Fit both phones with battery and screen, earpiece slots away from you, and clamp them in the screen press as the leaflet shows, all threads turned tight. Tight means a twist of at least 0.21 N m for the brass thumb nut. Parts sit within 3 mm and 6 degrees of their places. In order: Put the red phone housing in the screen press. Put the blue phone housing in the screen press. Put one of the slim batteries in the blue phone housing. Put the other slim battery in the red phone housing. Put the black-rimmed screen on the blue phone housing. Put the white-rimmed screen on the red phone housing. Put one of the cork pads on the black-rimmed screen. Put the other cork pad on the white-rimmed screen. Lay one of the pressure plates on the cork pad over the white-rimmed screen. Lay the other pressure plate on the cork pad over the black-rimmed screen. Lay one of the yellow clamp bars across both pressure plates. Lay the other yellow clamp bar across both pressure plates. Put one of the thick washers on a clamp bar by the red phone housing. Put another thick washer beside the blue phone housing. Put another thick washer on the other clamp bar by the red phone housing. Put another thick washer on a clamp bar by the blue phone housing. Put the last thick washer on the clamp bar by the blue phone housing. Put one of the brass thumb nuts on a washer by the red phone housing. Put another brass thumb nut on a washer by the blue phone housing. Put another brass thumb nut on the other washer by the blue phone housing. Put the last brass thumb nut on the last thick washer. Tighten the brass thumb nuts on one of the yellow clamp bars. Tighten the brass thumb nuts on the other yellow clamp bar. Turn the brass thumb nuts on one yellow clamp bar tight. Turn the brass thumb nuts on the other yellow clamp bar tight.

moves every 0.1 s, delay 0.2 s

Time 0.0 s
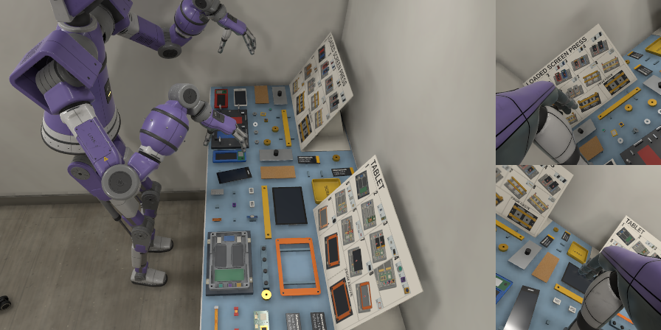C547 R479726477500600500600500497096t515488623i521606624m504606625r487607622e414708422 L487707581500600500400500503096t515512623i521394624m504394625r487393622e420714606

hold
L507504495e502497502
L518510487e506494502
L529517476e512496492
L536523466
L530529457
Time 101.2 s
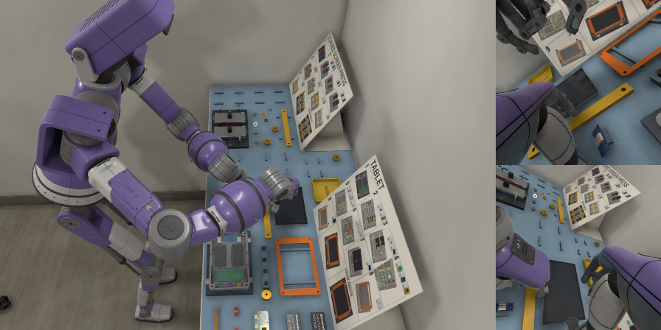C547 R523750439500600500549500587036t515511612i515582614m506543574r490540566e453697374 L505776451500600500400500497052t515499624i515407626m506457574r490460566e440739514

L493500500500500501500i500502500
L496497500
L500492500t500498500i500499500
L502488500500500499500t500495497
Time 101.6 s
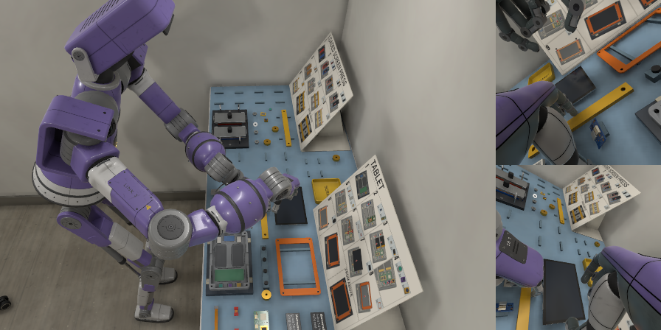C547 R523750439500600500549500587036t515511612i515582614m506543574r490540566e453697374 L502776450500600500400500497052t515499624i515407625m506457574r490460566e439740515

L502488500t500490490
L503492500500500499500t500488483
L504497501500500499500t500491486
L504501501t501490491
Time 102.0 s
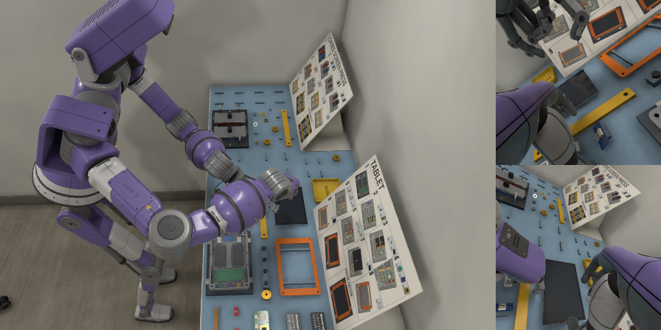C547 R523750439500600500549500587036t515511612i515582614m506543574r490540566e453697374 L502772450501600499400501497044t515490618i515406625m506457574r490460566e440739514

L504503501500500499500t501490497
L504503500t501494499
L504504500500500499500t501495500
L505504500500500499500t501500500
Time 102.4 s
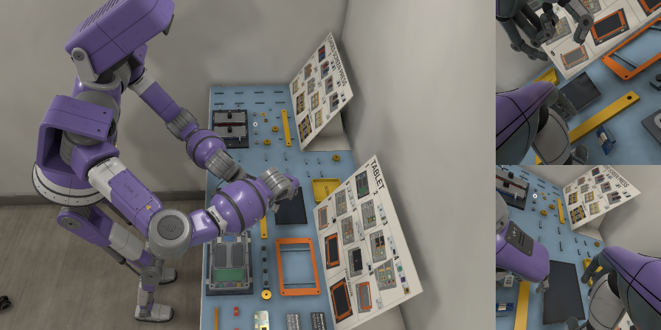C547 R523750439500600500549500587036t515511612i515582614m506543574r490540566e453697374 L504773451502600499400502497031t516478607i515406625m506457574r490460566e440739515

L504505501500500498500t500501500
L504503501
L504502501500500499500
L505500500500500499500
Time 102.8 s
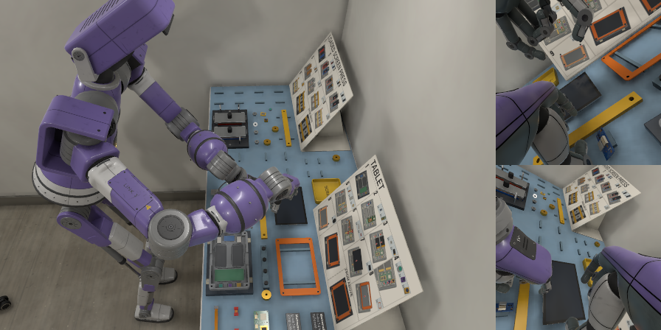C547 R523750439500600500549500587036t515511612i515582614m506543574r490540566e453697374 L506774451504600500400504497030t517477607i515406625m506457574r490460566e440739515

L504500500
L504500500500500499500t499503500i500503501r500500499
L504500501500500499500t500500499i501508501m500500498r500500498
Li500504499m501500500r501500500e503498503
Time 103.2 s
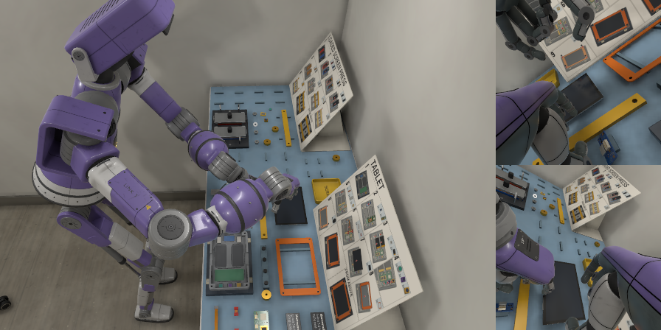C547 R523750439500600500549500587036t515511612i515582614m506543574r490540566e453697374 L508774451505600500400505497031t517477607i515406626m506457574r490460566e441738514

Lt500499500i500507490r500500501
Li500508484m500500501r500500501
Li501509484
Li501509491
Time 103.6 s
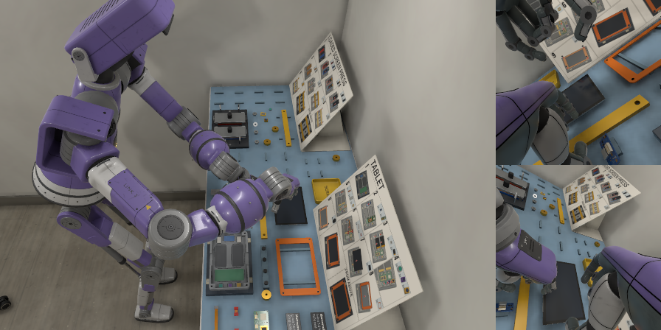C547 R523750439500600500549500587036t515511612i515582614m506543574r490540566e453697374 L509774451506600500400506497026t517478606i515416620m507457574r490460566e442738515

Li501510497
Lt500505500i501510499
Lt500500499i500502499
Lt500502500i500500499
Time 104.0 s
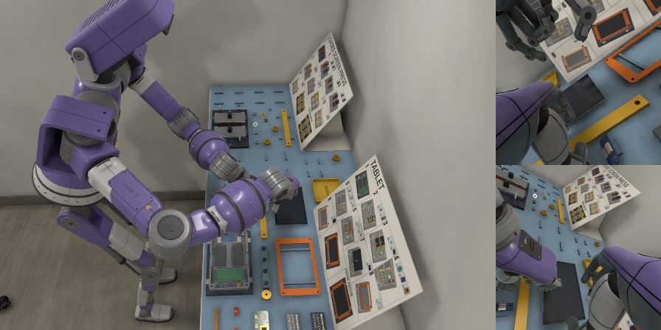C547 R523750439500600500549500587036t515511612i515582614m506543574r490540566e453697374 L509774451506600500400506497020t516478606i517428608m506457574r490460566e442738515

Lt500497500i500502500
Lt501496500
Lt501495500
Lt500498500
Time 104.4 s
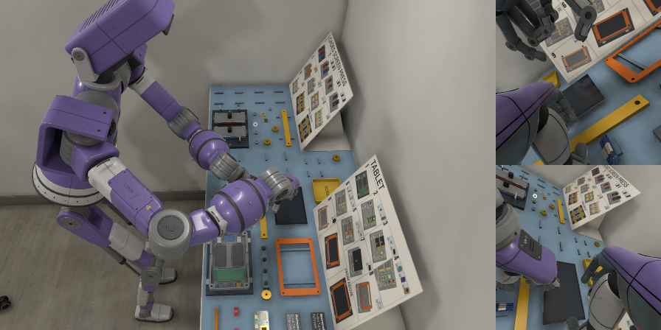C547 R523750439500600500549500587036t515511612i515582614m506543574r490540566e453697374 L509774451506600500400506497018t516477606i517432608m506457574r490460566e442738515

L500500500500500499500t500498499i501503499m500500499r500500499
L501501499t500499500i500501500m500500501r500499500
L501502500500500499500t500498499i500503499m500500499r500500499
L501501500500499499500t500499501i499499501m500500501r500500501
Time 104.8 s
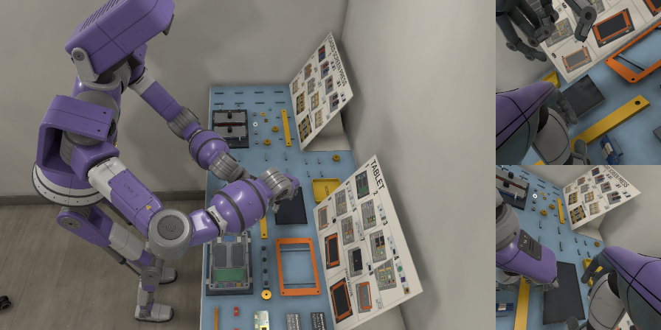C547 R523750439500600500549500587036t515511612i515582614m506543574r490540566e453697374 L509775451506600500400506497013t517474606i518434607m506457574r490460566e442738515

L500501500
L500501499501500499500
L501501500501500499500i500499500
hold
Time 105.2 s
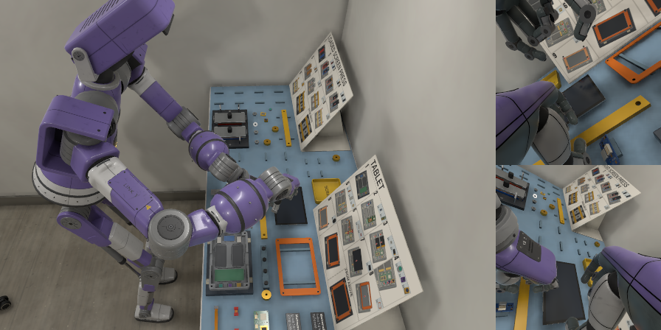C547 R523750439500600500549500587036t515511612i515582614m506543574r490540566e453697374 L509775451508600500400508497013t517473607i517433608m506457575r490460566e441738515

hold
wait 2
Le490506493
Le481511485
Le476512480
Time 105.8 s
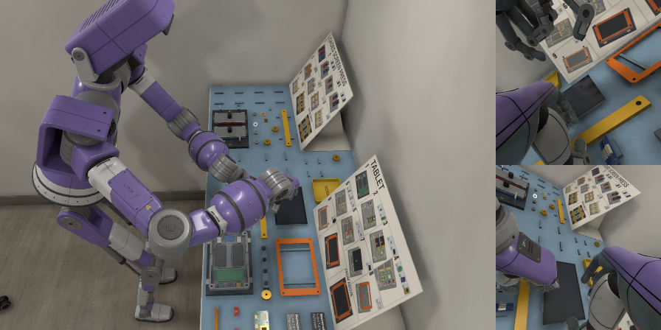C547 R523750439500600500549500587036t515511612i515582614m506543574r490540566e453697374 L509775451508600501400508496013t517473607i517433608m506457575r490460566e440739514

Le476510479
Le481507483
hold
hold
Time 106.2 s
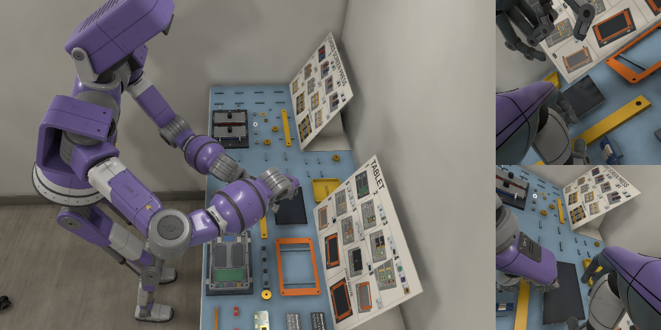C547 R523750439500600500549500587036t515511612i515582614m506543574r490540566e453697374 L509775451508600500400508497013t517473607i517433608m506457575r490460567e431743506

L500501500
L500508500500500501500e503499504
L500515501500500502500e507498508
L500516501e507498509
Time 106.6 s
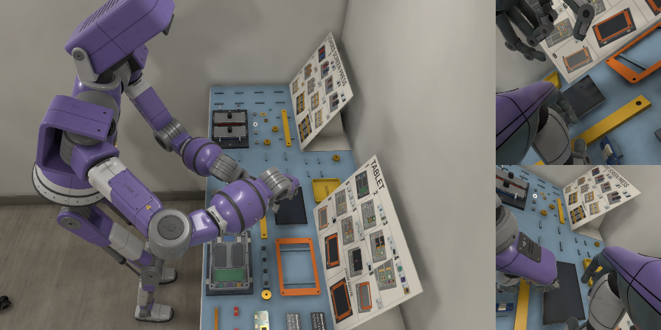C547 R523750439500600500549500587036t515511612i515582614m506543574r490540566e453697374 L509775451508600500400508496013t517473607i517433608m506457575r490460567e431743506

L500513501e505498507
L500508500
Lt500497500i500503500
Lt501495500i501505500
